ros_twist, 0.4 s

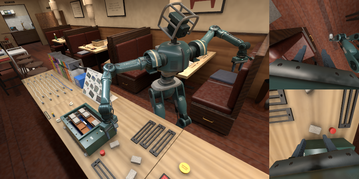R 307 -647 121, 0 0 -100, 55 -84 0, 58. L 222 536 239, -1 1 -100, -26 -97 0, 52. Base. Camera 921 -661 814, -80 26 -54, 37 93 -9

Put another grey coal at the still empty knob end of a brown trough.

right_twist: {linear: {x: 0.243, y: 0.122, z: -0.062}, angular: {x: -0.01, y: -0.01, z: 0.21}}
right_gripper: {position: 0.058}
left_twist: {linear: {x: 0.000, y: 0.000, z: 0.000}, angular: {x: 0.00, y: 0.00, z: 0.00}}
left_gripper: {position: 0.052}
cmd_vel: {linear: {x: 0.000, y: 0.000}, angular: {z: 0.000}}
